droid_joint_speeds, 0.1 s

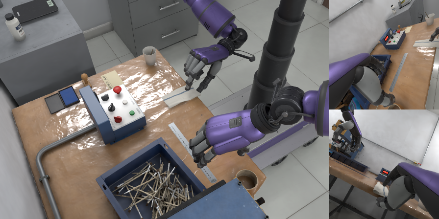R joints 35 24 -119 101 -59 -95 125, 479 -45 13, 70 23 -68, 70 -1 71, 36, tips 26 39 218, 27 126 220, 11 76 130, -17 71 116, -38 68 104. L joints 60 67 -88 117 48 -38 30, 632 360 157, 0 0 -100, -82 57 0, 112, tips 26 -13 218, 37 -151 219, 7 -151 219, -22 -152 213, -48 -156 191. Torso joints 639. Camera 1043 774 1129, -27 -55 -79, -87 50 -5

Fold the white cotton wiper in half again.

[0.02, -0.02, 0.05, -0.12, 0.04, 0.11, 0.06, 0.79, 0.000, 0.000, 0.000, 0.000, 0.000, 0.000, 0.000, 0.000, 0.000, 0.000, 0.000, 0.000, 0.000, 0.000, 0.000, 0.00, 0.00, 0.00, -0.01, 0.01, 0.01, -0.01, 0.33, 0.000, 0.000, 0.000, 0.000, 0.000, 0.000, 0.000, 0.000, 0.000, 0.000, 0.000, 0.000, 0.000, 0.000, 0.000, 0.000]
